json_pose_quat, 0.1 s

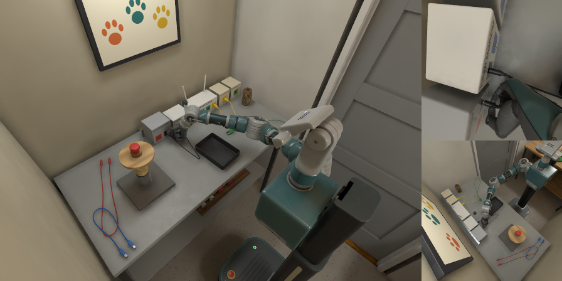R 756 7 40, 52 74 -43, -3 -49 -87, 0, tips 17 36 105, 18 58 108, 7 45 63, -10 43 56, -22 42 51. Base. Camera -37 488 961, 48 -49 -73, -70 -71 2
{"arm": {"position": [0.756, 0.007, 0.040], "rotation": [0.484, -0.833, 0.150, -0.224], "gripper": 0.000, "thumb": [0.017, 0.036, 0.105], "index": [0.018, 0.058, 0.108], "middle": [0.007, 0.045, 0.063], "ring": [-0.010, 0.043, 0.056], "little": [-0.022, 0.042, 0.051]}, "base": [0.000, 0.000, 0.000]}

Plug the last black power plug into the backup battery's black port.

{"arm": {"position": [0.759, 0.006, 0.041], "rotation": [0.485, -0.832, 0.149, -0.225], "thumb": [0.020, 0.053, 0.096], "index": [0.022, 0.041, 0.097], "middle": [0.007, 0.044, 0.063], "little": [-0.021, 0.041, 0.051]}}
